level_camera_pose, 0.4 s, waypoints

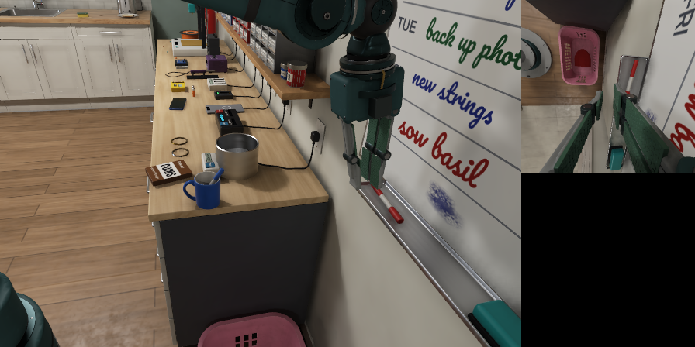R 225 361 576, 18 98 -2, 94 -16 30, 24. Camera 676, 3 54 84, 100 -5 0
R556590394518598498594484530024

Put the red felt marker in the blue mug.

R575595388509600503599491514024
